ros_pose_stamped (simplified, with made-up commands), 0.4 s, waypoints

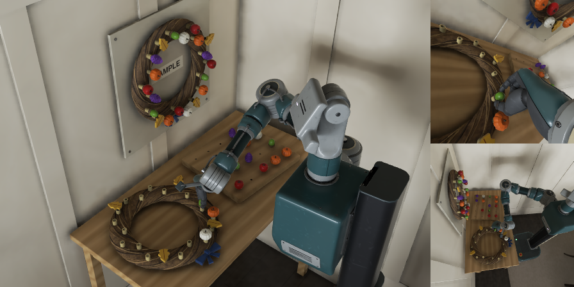R 478 -108 79, 2 -1 -100, 76 -65 3, 13, tips 15 27 124, 16 66 125, 6 44 66, -10 42 58, -22 41 53. Base. Camera -247 903 1317, 43 -65 -62, -83 -56 0
pose: {position: {x: 0.4781, y: -0.1080, z: 0.0792}, orientation: {x: 0.908, y: 0.418, z: 0.007, w: 0.011}}
gripper: {position: 0.0129}
thumb: {thumb_x: 0.0151, thumb_y: 0.0270, thumb_z: 0.1244}
index: {index_x: 0.0156, index_y: 0.0655, index_z: 0.1254}
middle: {middle_x: 0.0063, middle_y: 0.0441, middle_z: 0.0656}
ring: {ring_x: -0.0104, ring_y: 0.0417, ring_z: 0.0585}
little: {little_x: -0.0219, little_y: 0.0414, little_z: 0.0529}
base: {forward: 0.0000, left: 0.0000, turn_left: 0.000}

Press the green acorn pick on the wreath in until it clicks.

pose: {position: {x: 0.4706, y: -0.1018, z: 0.1044}, orientation: {x: 0.908, y: 0.418, z: 0.007, w: 0.010}}
gripper: {position: 0.0234}
thumb: {thumb_x: 0.0152, thumb_y: 0.0203, thumb_z: 0.1244}
index: {index_x: 0.0156, index_y: 0.0732, index_z: 0.1254}
middle: {middle_x: 0.0063, middle_y: 0.0441, middle_z: 0.0725}
ring: {ring_x: -0.0099, ring_y: 0.0392, ring_z: 0.0622}
little: {little_x: -0.0219, little_y: 0.0404, little_z: 0.0559}
base: {forward: 0.0000, left: -0.0002, turn_left: 0.000}
